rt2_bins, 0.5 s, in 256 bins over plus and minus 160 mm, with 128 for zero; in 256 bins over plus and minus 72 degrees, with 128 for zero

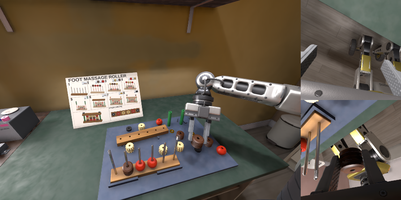R 272 -317 897, -41 41 -81, -71 -71 0, 37. L 289 281 1016, 0 0 -100, 0 -100 0, 110. Base. Camera 119 -43 1214, 76 -41 -51, -48 -88 0

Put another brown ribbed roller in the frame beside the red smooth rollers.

0 161 192 156 128 128 128 184 128 128 128 128 128 128 0 128 128 128
